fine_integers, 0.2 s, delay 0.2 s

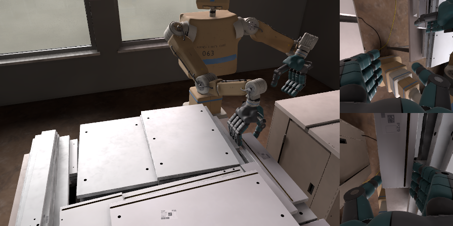R 617 -37 831, 2 -6 -100, -3 -100 5, 83, tips 0 -55 180, 43 54 183, 14 54 183, -14 54 183, -43 54 183. L 439 266 971, 14 -49 -86, -7 -87 48, 90, tips 0 59 180, 43 -56 184, 14 -56 184, -14 -56 184, -43 -56 184. Camera 1590 -705 1683, -81 23 -54, 28 96 -1
61732,-3673,83108,30862,-393,306,8335,0,-5492,18004,4273,5423,18345,1424,5425,18345,-1424,5429,18346,-4273,5417,18345,43900,26591,97091,26247,-428,2019,8958,0,5894,18038,4273,-5645,18366,1425,-5645,18366,-1425,-5645,18366,-4273,-5645,18366

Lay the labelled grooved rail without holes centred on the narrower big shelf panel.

60830,-3697,83147,30909,-398,-23,6874,0,-2921,17617,4273,4136,18248,1424,4082,18242,-1424,4083,18242,-4273,4150,18253,43902,26573,97096,26247,-427,2022,9006,0,5939,18031,4273,-5730,18351,1424,-5597,18389,-1424,-5643,18327,-4273,-5643,18327
